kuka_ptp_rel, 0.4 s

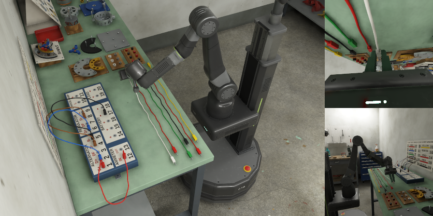R joints 6 26 100 -52 62 -66, 488 -245 47, -1 -70 -71, 100 -2 1, 11. Torso joints 275. Base. Camera 826 958 1146, -27 -62 -74, -91 42 -1

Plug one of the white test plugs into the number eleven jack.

PTP_REL {A1 1.89, A2 -2.72, A3 -17.78, A4 17.62, A5 9.60, A6 -4.61}
GRIP(0.0)
